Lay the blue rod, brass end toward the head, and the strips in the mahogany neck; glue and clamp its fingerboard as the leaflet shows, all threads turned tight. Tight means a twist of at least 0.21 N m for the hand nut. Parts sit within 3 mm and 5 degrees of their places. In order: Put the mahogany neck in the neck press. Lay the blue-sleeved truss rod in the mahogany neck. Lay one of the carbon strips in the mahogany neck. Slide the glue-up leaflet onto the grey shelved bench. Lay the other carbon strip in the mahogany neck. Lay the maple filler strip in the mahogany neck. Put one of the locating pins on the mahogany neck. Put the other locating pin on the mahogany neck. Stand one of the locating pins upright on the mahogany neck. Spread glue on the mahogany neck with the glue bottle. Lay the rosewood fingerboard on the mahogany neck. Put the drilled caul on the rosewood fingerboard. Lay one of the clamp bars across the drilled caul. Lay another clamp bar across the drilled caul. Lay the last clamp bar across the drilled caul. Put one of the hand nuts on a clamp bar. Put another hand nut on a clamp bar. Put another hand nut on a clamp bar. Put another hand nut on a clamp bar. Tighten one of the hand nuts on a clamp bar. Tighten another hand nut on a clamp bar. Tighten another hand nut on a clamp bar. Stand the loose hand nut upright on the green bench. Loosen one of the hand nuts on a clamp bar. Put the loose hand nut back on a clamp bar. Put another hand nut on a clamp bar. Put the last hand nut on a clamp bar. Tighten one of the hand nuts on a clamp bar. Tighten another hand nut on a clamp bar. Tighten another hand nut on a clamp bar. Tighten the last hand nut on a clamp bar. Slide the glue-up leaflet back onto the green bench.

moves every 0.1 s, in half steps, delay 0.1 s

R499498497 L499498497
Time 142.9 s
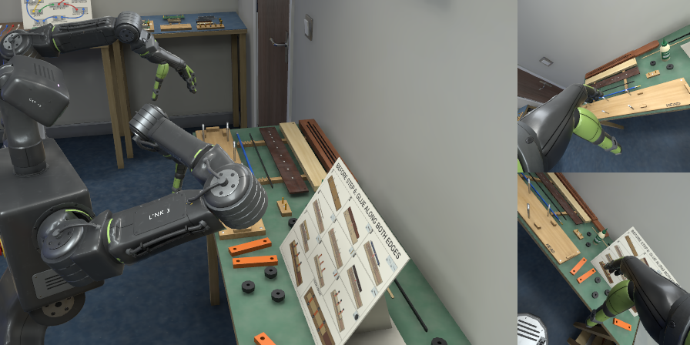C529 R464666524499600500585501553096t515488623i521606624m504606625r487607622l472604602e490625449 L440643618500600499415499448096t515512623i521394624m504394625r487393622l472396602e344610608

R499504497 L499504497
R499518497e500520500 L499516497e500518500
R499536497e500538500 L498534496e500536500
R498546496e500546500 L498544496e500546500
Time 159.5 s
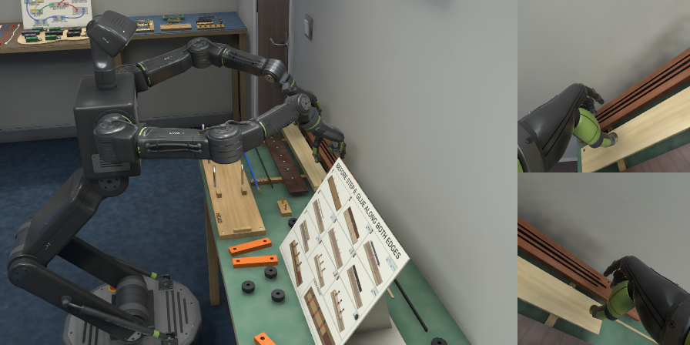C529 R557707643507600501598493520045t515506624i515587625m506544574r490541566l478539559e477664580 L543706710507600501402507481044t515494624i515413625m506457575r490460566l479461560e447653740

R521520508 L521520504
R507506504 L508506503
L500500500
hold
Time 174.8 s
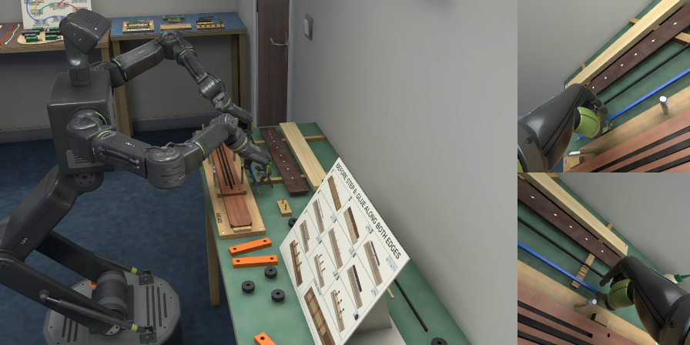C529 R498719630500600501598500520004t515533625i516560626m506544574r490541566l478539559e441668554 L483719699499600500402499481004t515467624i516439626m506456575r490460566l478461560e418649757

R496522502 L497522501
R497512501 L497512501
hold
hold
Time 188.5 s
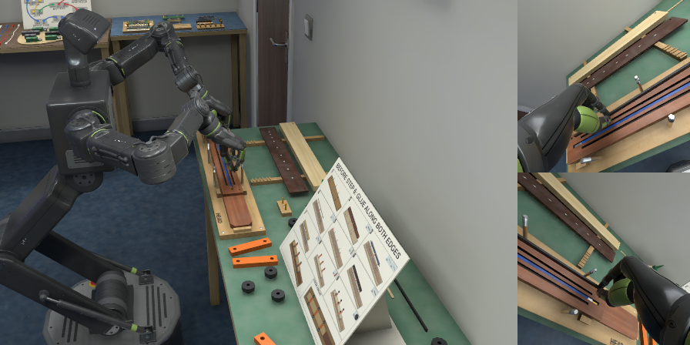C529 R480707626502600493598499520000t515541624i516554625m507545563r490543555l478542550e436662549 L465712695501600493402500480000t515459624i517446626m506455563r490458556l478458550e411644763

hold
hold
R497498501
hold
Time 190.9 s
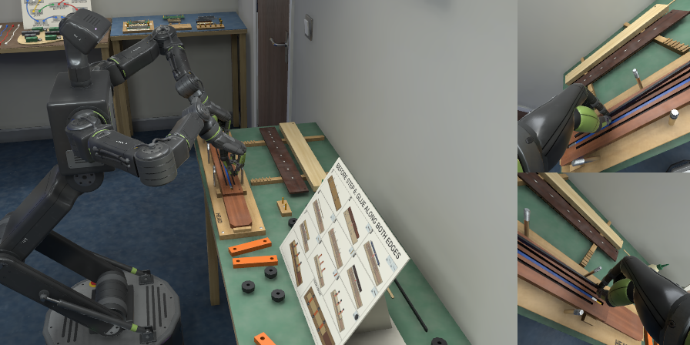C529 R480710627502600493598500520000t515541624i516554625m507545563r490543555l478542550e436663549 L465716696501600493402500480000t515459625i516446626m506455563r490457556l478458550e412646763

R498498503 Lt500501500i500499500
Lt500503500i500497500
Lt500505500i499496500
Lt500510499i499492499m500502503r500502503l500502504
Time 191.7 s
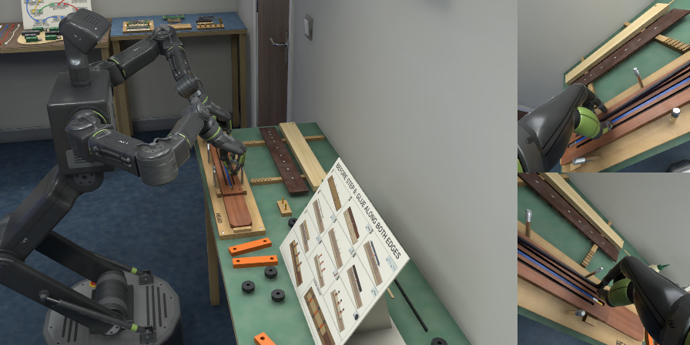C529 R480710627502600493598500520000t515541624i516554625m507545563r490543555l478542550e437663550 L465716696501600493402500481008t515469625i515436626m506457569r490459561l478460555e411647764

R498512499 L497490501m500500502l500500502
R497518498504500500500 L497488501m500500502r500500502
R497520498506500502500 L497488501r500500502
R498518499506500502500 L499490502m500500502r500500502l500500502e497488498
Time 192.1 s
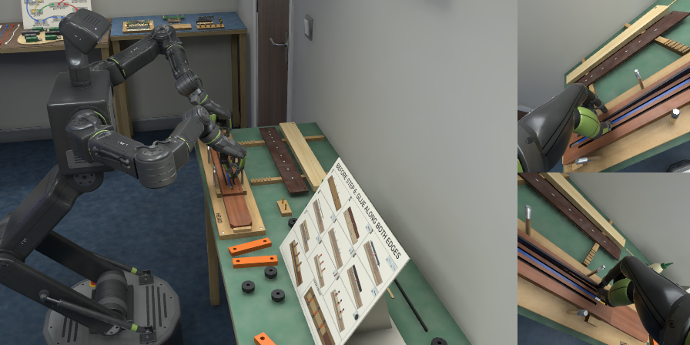C529 R480714627501600495598500520000t515541624i516554625m507545563r490543555l478542550e436664549 L465714696501600493402500481007t515469625i516437625m507457573r490459563l478461558e411646764

R498514499t503515494i503484493 L499490502r500500502
R498508499503500499500t501505498i501495498
Rt500499500i500501500 Lr500501501
Rt499497500i499503500 L497498501
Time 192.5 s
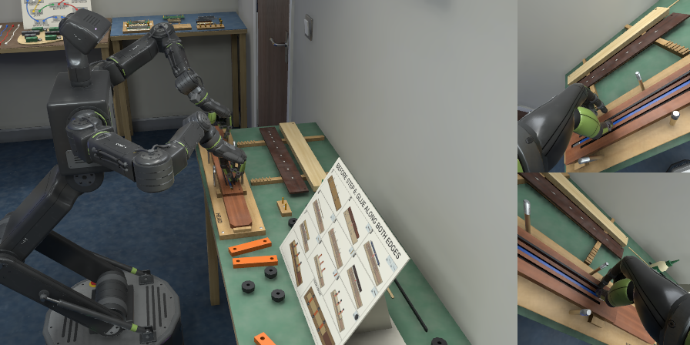C529 R480716627500600498598500520000t516539624i517554625m507545563r490543555l478542550e435666547 L465713696501600493402500481007t515469625i515437625m507457574r490459565l478461559e410644764

Rt500496500i499505500
Rt499493500i498508500m500499505r500498504l500499504
Rt500494500i498508500m500499504l500499503
Ri498507500m500499508r500498507l501498506
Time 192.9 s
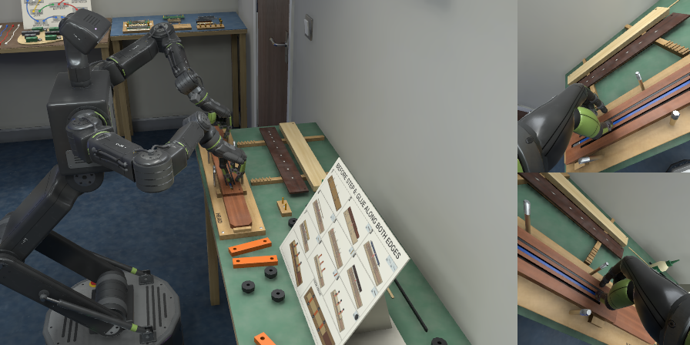C529 R480716627500600498598500520003t515534624i516560625m507544565r490542558l478541552e435666547 L465713696501600493402500480007t515469625i515437625m507457574r490460566l478461559e410644764

Ri499505500r500499504l501499502
Rm499501504r500500504l501498503
Rt500503500i500498500m499500503r500500504l500499503
Rt500508498i501491498m500500501r500500501l500500502
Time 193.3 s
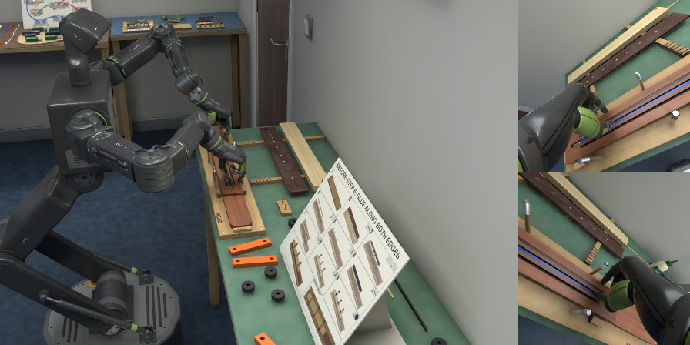C529 R480716627500600498598500520008t515531624i515566625m506544572r490541563l479539557e435666547 L465713696501600493402500481007t515469625i515437625m507457574r490460566l478461559e410644764

Rt501515496i502485496m500500497r500500497l500501499
R497496501i502487496m500500497r500500497l501501497
R497484501t500492502i499505502m500500502r500500502l501500502
R499470502m500499503r500500502l501499503
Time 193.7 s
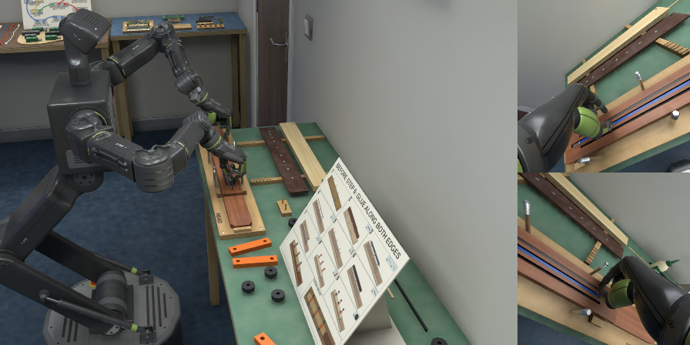C529 R480716627500600498598500520000t516542622i517554622m506543570r490541562l479540556e435666547 L465713696501600493402500481007t515469625i515437625m507457574r490460566l478461559e410644764

R499464502m500500502r500500502
R497464501m500500502r500500502l500500501
R497478501
hold
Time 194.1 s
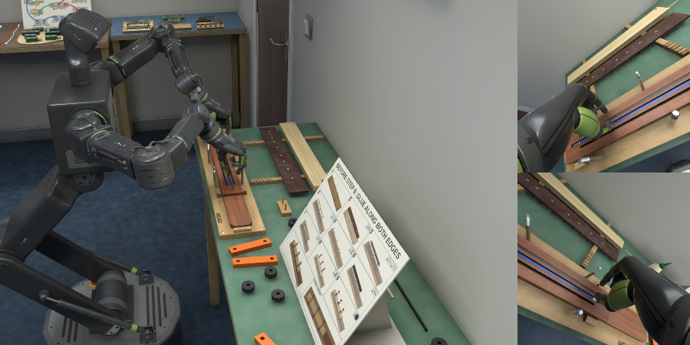C529 R480709627501600498598500520006t515531624i515562625m506543574r490541566l479539560e435664547 L465713696501600493402500481007t515469625i515437625m507457574r490460566l478461559e410644764

hold
Ri500501500
Rt499495501i500507502m500500504
R497496501t499483503i500520503m499502519
Rt500470501i503528501m498522541
Rt501467499i506529499m497550545
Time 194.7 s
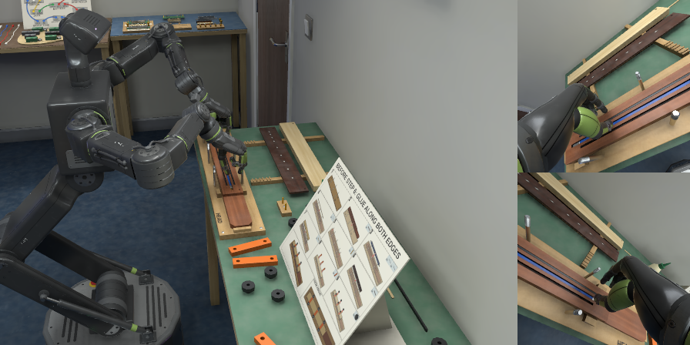C529 R480709627500600498598500520017t515525626i515571627m506543582r490541566l479539560e435664547 L465713696501600493402500481007t515469625i515437625m507457574r490460566l478461559e410644764

Rt501474496i506525496m501553528
Rt500484497i506515497m502536508
Rm502520500
hold
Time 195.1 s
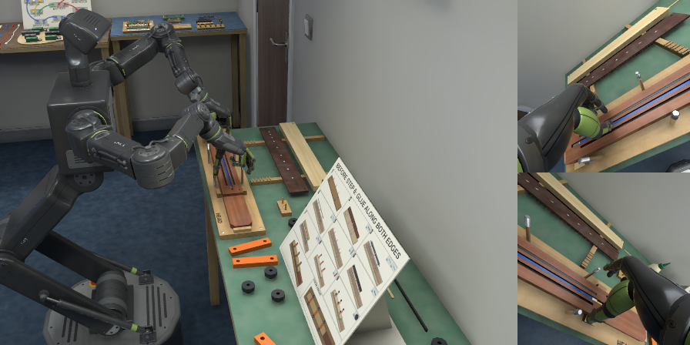C529 R480709627500600498598500520095t515491624i522604625m505596626r490541566l479539560e435664547 L465713696501600493402500481007t515469625i515437625m507457574r490460566l478461559e410644764

hold
hold
R499492502 L497486501
R497486501 L497472501
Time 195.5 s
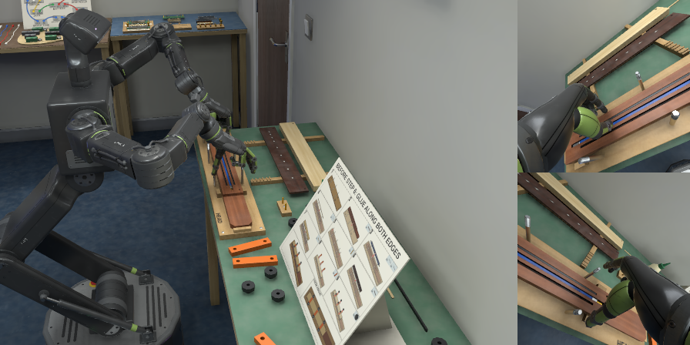C529 R480709627500600498598500520096t515487623i524606624m506606626r490541566l479539560e435664547 L465713696501600493402500481007t515469625i515437625m507457574r490460566l478461559e410644764

R491474499 L499450502
R482466498e493480496 L499434502
R459468493 L497438501
R438478489 L497456501
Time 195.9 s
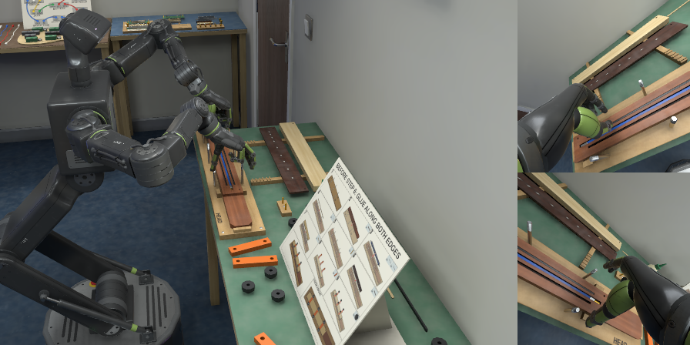C529 R478704626501600498598500520096t515487623i524606624m506606626r490541566l479539560e434661547 L465704696501600493402500481007t515469625i515437625m507457574r490460566l478461559e408640764

R444488491 L498478499
R465494495
R485498498 L499498502
hold
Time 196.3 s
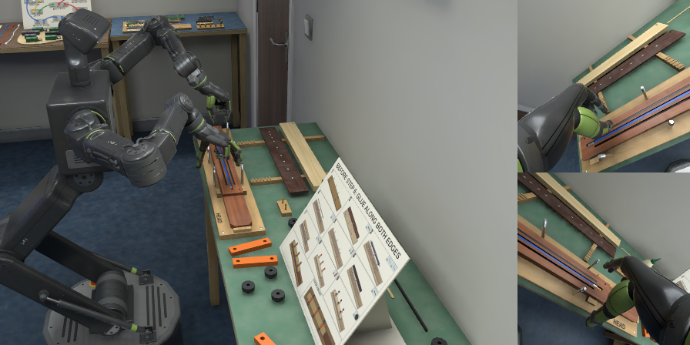C529 R468702624501600498598500520096t515487623i524606624m506606626r490541566l479539560e430660544 L465698696501600493402500481007t515469625i515437625m507457574r490460566l478461559e406638764

hold
hold
hold
hold
B500499500
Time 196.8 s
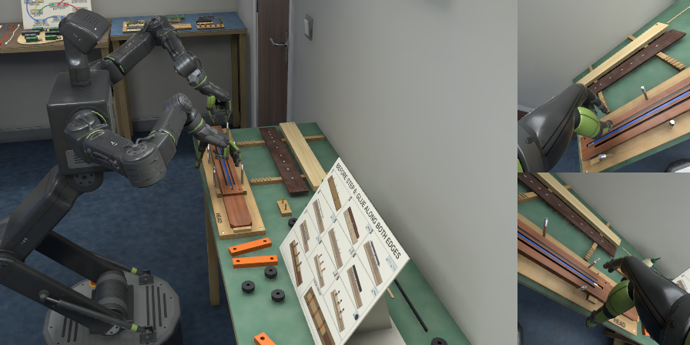C529 R467702624500600498598500520096t515487623i524606624m506606626r490541566l479539560e430660544 L465698696501600493402500481007t515469625i515437625m507457574r490460566l478461559e406638764

B500494500
B501488500
B502482500
B503477500
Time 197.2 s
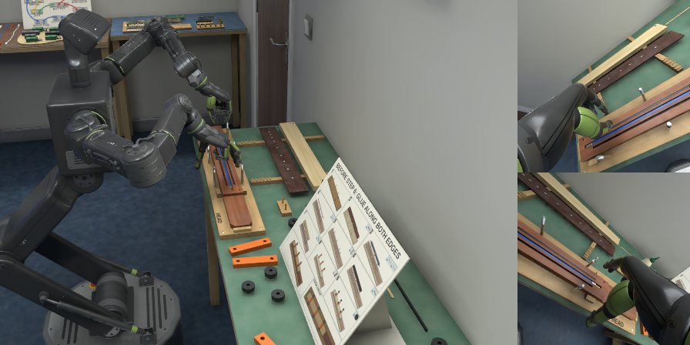C529 R468701622500600498598500520096t515487623i524606624m506606626r490541566l479539560e431660541 L465698694501600492402500481007t515469625i515437625m507457574r490460566l478461559e407638762

B504471501
B504465501
B504461501
B505456500
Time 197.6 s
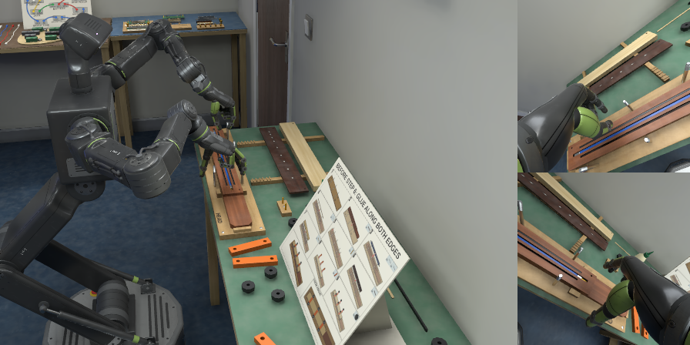C529 R473702609500600498598500521096t515487623i524606624m506606626r490541566l479539560e435660530 L470698681501600492402500480007t515469625i515437625m507457574r490460566l478461559e411638750

B505452500
B506448500
L499498497 B506444501
R498498499 B507441501
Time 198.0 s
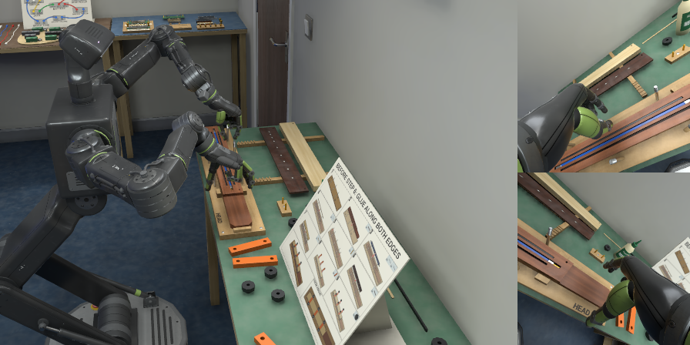C529 R479702588500600498598500521096t515487623i524606624m506606626r490541566l479539560e441660510 L476698661501600492402500480007t515469625i515437625m507457574r490460566l478461559e417638731

B507439501
B507436500
B507434501
B507433501
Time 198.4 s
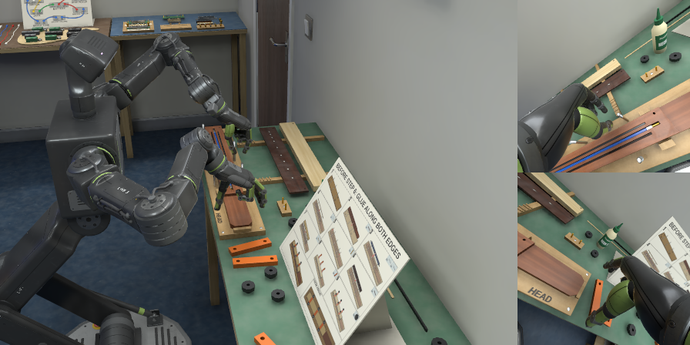C529 R488702563500600498598500521096t515487623i524606624m506606626r490541566l479539560e450660485 L485698635501600492402500480007t515469625i515437625m507457574r490460566l478461559e425638705

B507433501
B507433501
B508433501
B508434501
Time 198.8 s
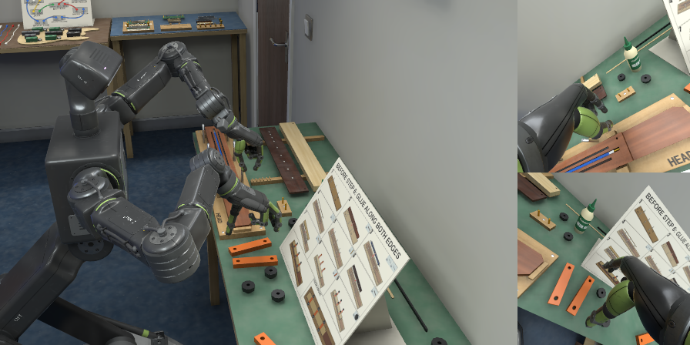C529 R497702535500600498598500521096t515487623i524606624m506606626r490541566l479539560e459660457 L493698607501600493402500480007t515469625i515437625m507457574r490460566l478461559e433638677

B507436500
B507438500
B507440501
B506443501
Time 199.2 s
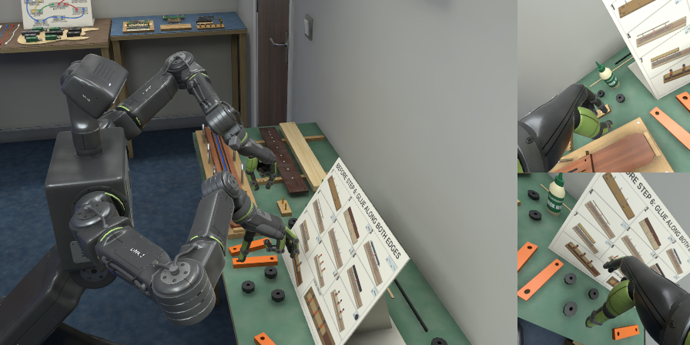C529 R505702508500600498598500521096t515487623i524606624m506606626r490541566l479539560e468660431 L502698580501600493402500480007t515469625i515437625m507457574r490460566l478461559e442638651

B506446501
B506450500
B505454500
B504459500
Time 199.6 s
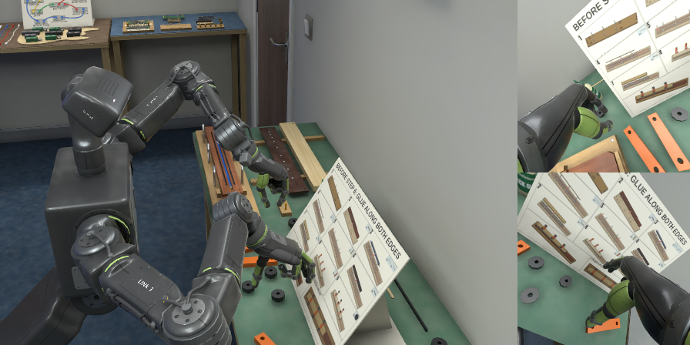C529 R513702487500600498598500521096t515487623i524606624m506606626r490541566l479539560e476660408 L509698559501600493402500480007t515469625i515437625m507457574r490460566l478461559e449638628

B504464501
B503469501
B503474500
B502480500
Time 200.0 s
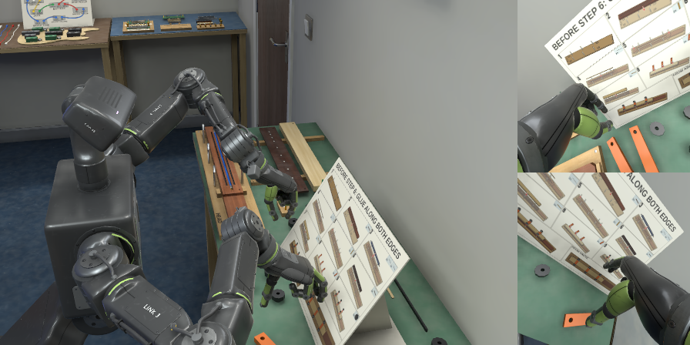C529 R517702472500600498598500522096t515487623i524606624m506606626r490541566l479539560e481660393 L514698545501600493402500479007t515469625i515437625m507457574r490460566l478461559e454638613

B502486500
B501492500
hold
hold
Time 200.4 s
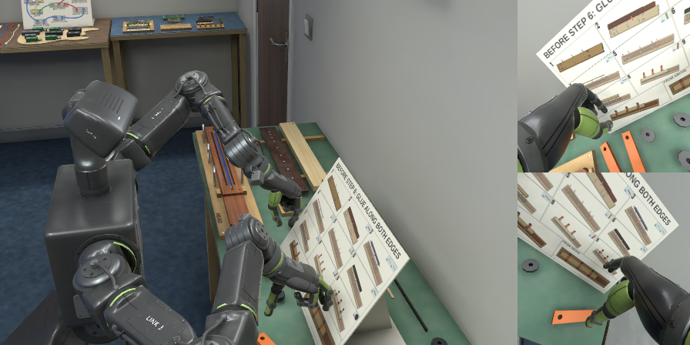C529 R519702467500600498598500522096t515487623i524606624m506606626r490541566l479539560e483660387 L516698539501600493402500479007t515469625i515437625m507457574r490460566l478461559e456638607

hold
hold
hold
hold
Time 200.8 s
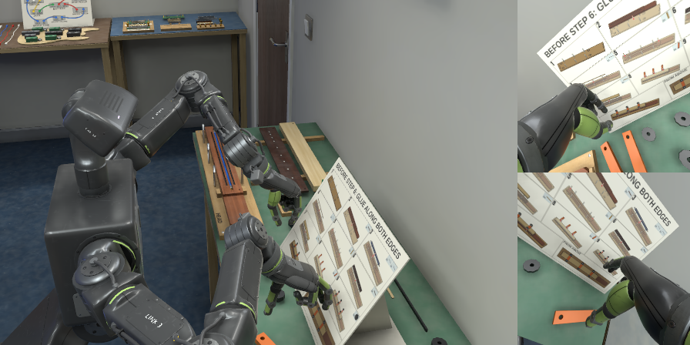C529 R519702468500600498598500522096t515487623i524606624m506606626r490541566l479539560e483660387 L515698540501600493402500479007t515469625i515437625m507457574r490460566l478461559e456638607

hold
hold
R498488503t500516501i500486501m500489499
R499478509t500517501i500485501m500488499
R503468528499500497500t500514501i500487501m500489500
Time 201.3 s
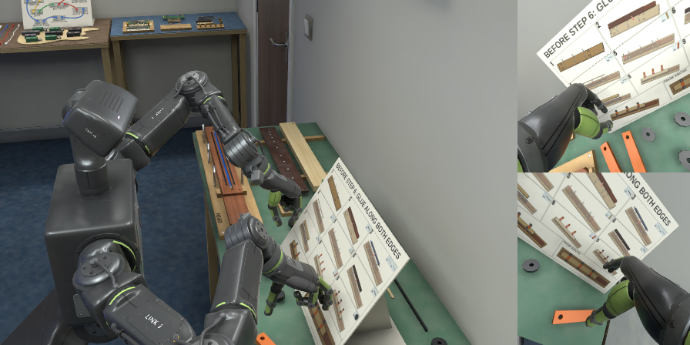C529 R519701468500600498598500522096t515491624i524602625m506603626r490541566l479539560e483660387 L516698540501600493402500479007t515469625i515437625m507457574r490460566l478461559e456638607

R507460549499500494500t500513500i500488500m500487500
R511448573498502492500t500514500i500488500m500488500
R514442590498502489500t500513500i500490500m500488500
R516436598497500486500t500511500i500488500m500488500
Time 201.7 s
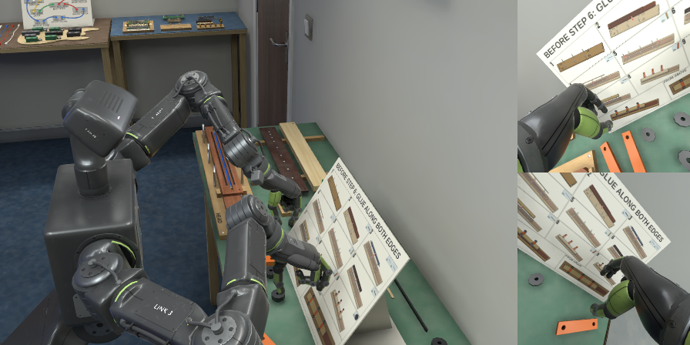C529 R521693477504600497598497521058t515512624i524583626m506586625r490541566l479539560e491654396 L516698540501600493402500479007t515469625i515437625m507457574r490460566l478461559e456638606

R517434601497500486500t500509500i500489500m500488500
R518434599497502486500t500502500i500494500m500493500e530444606
R521436598497502486500t500502500i500497500m500495500
R528438598496502483500i500497500m500499500r500500499
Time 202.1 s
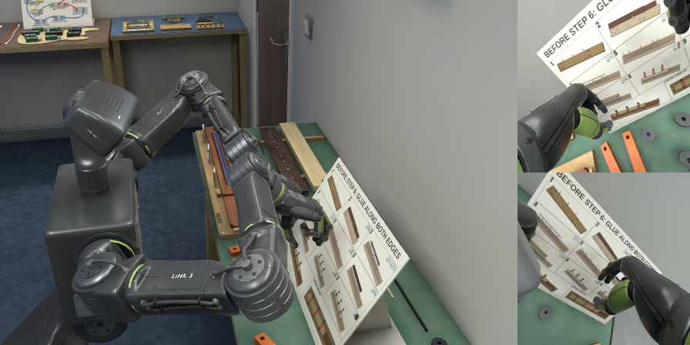C529 R525679499513599495597488520033t515523624i524570626m506572625r490541566l479539560e500643419 L516698540501600493402500479007t515469625i515437625m507457574r490460566l478461559e456638606

R536440596497502479500t501508498i499494499m500497499r500500498l500500498
R548444592496502476500t500503500i500499500m500499500r500499500l500500499
R560450585497502475500t500499500i500502500l500500501
R571458575497502475500t499497501r500500501l500500501
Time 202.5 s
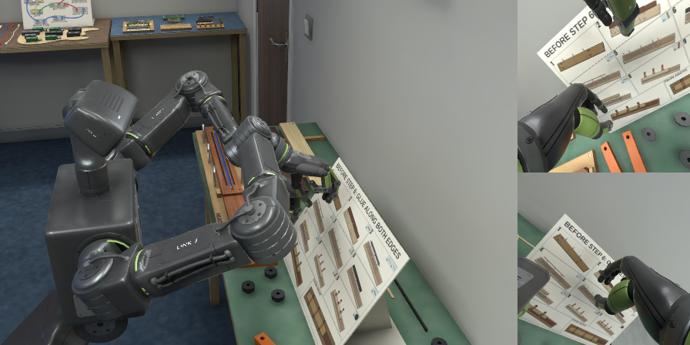C529 R534667520526596491595476519026t516527624i524566625m506569625r490540565l479539559e501634442 L515698540501600493402500479007t515469625i515437625m507457574r490460566l478461559e456638606

R576466562496502476500 L498498499
R571474549498502480500
R559480537498502485500
R541486521498500489500
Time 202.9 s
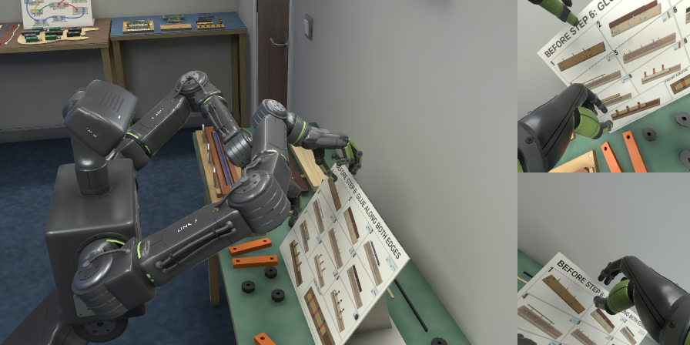C529 R549659535541590488590461518030t515524625i524569626m506570625r490540566l478539560e499633459 L516698540501600493402500479007t515469625i515437625m507457574r490460566l478461559e456638607

R524490510500500493500
R511494502
hold
hold
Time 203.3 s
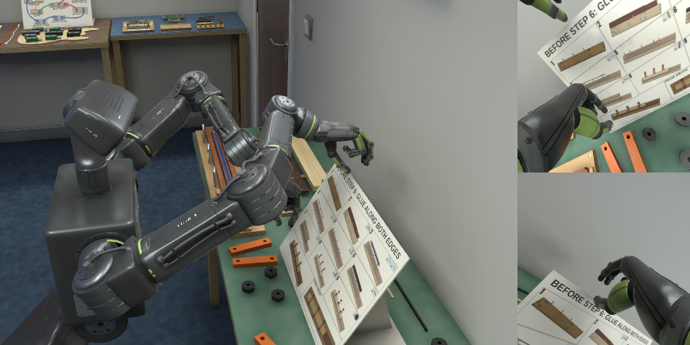C529 R556657539545588487588457518030t515524625i524569626m506570625r490540566l478539560e498633464 L515698540501600492402500479007t515469625i515437625m507457574r490460566l478461559e456638607

R500500496501500498500
hold
R498498496
R497500498
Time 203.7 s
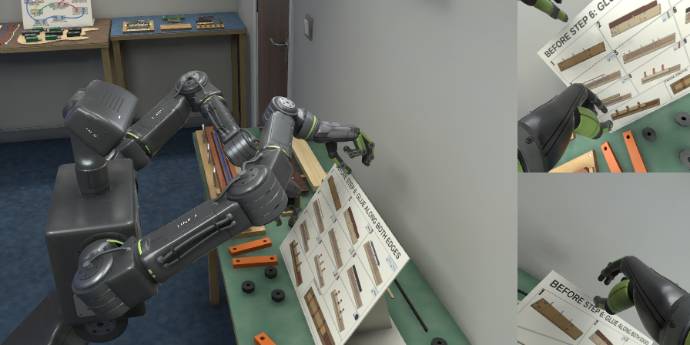C529 R556657539546588487588456518030t515524625i524569626m506570625r490540566l478539560e498634464 L515698540501600492402500479007t515469625i515437625m507457574r490460566l478461559e456638607

R493508496
R487520494
R483532494
R480540494
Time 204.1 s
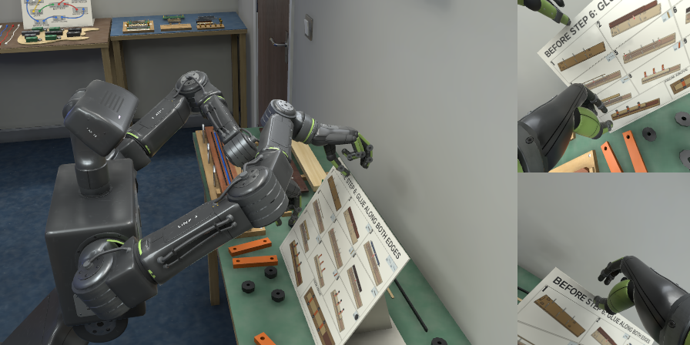C529 R555659539546588487588456518030t515524625i524569626m506570625r490540566l478539560e499634463 L515698540501600492402500479007t515469625i515437625m507457574r490460566l478461559e456638607

R483536494
R487526494
R490512496
R495502497
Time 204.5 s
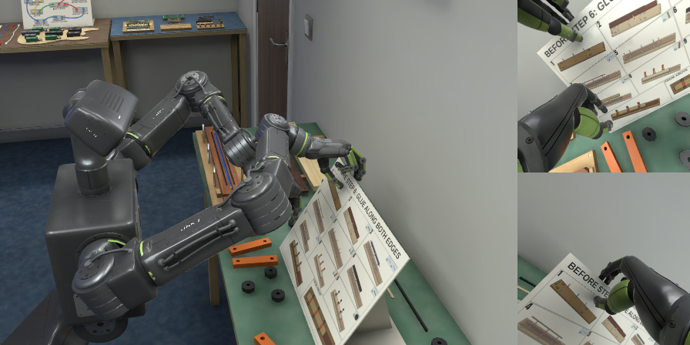C529 R552667538546588487588456518030t515524625i524569626m506570625r490540566l478539560e500636461 L515698540501600492402500479007t515469625i515437625m507457574r490460566l478461559e456638607

hold
R499498497t500507500i500494500m500494500
Rt500512500i500488500m500488500
Rt500507500i500494500m500494500
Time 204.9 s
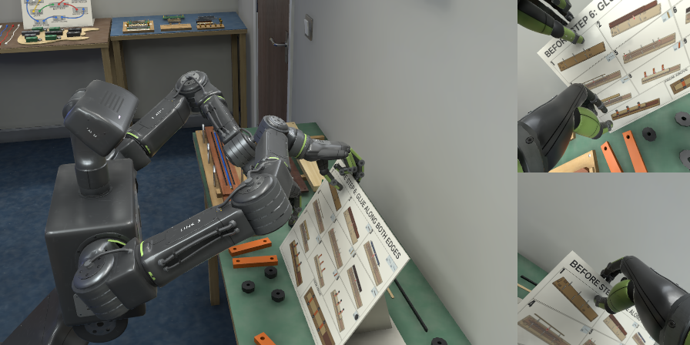C529 R551668538546588487588456518024t515528625i524566626m506566625r490540566l478539560e501637461 L515698540501600492402500479007t515469625i515437625m507457574r490460566l478461559e456638607

Rt501508498i499496499m500497499r500500499l501500499
Rt501508497i499497498r500500498l501501498
Rt501511497i499494498m500496498r500500497
Rt501511497i499493498m500495498r500500497l500500498
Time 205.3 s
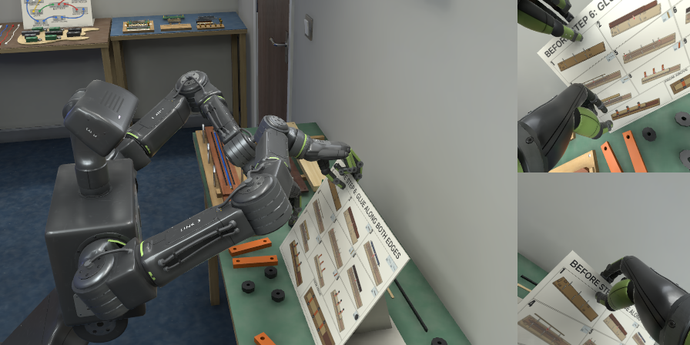C529 R551668538546588487588457518013t515533624i524562625m506562625r490540565l479539558e501637461 L515698540501600492402500479007t515469625i515437625m507457574r490460566l478461559e456638607

Rm500494498l500500498
Rt502512497m500494498r500501498l500500498
Rt502513496i499493498r500501498
Rt502515495i499492498m500494497l500501499
R498498496
R499498494t502516495i499491498m499493497r500501498l500501499
Rt502517494i498490497m499492496l500500499
hold
Rt503519493i498489496m500491496r499500498l500500498
